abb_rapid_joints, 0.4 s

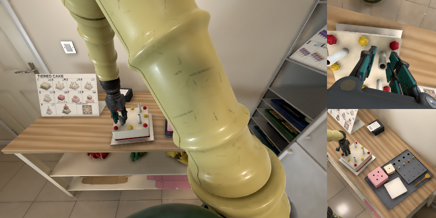R joints 151 -11 -3 114 19 -38 29, 673 -175 141, 0 0 -100, 66 75 1, 34. Torso joints 555. Base. Head -37 38. Camera 119 -53 616, 62 -48 -62, -61 -80 0
MoveAbsJ [150.5,-11.2,-2.8,113.8,18.7,-37.9,29.2], vmax, fine, tool0;
g_MoveTo 33.5;
Set_torso [555.2];
Set_base [0.0,0.0,0.0];
Set_head [-37.3,38.3];

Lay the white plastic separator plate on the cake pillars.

MoveAbsJ [151.1,-11.3,-2.9,113.8,18.6,-38.5,29.3], vmax, fine, tool0;
Set_head [-37.2,38.3];
